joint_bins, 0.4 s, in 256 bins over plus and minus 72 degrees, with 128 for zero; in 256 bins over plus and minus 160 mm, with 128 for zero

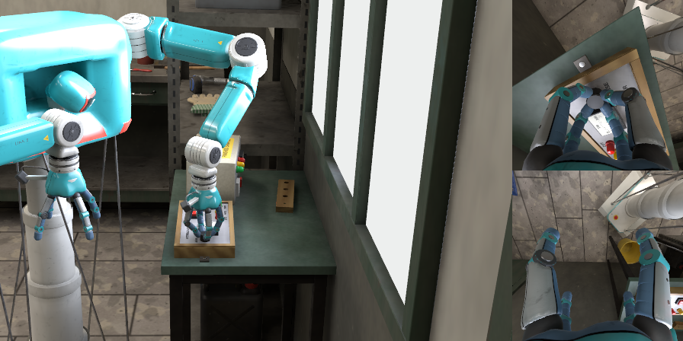R joints 59 45 -68 126 71 -93 -1, 320 -152 178, 0 0 -100, 0 100 0, 126, tips 0 -73 123, 72 0 123, 0 72 123, -72 0 123. L joints 79 44 -113 106 -108 50 -35, 374 202 52, 1 1 -100, -49 -87 -1, 18, tips 0 14 121, 19 0 122, 0 -17 122, -13 0 121. Torso joints 616. Base. Camera 1472 -914 815, -60 72 -35, 76 65 3

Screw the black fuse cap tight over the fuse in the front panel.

128 128 128 128 128 128 128 255 128 128 128 128 128 128 128 128 128 128 128 128 135 124 118 127 133 120 53 7 128 128 128 128 128 128 128 129 128 128 128 128 128 128 128 128
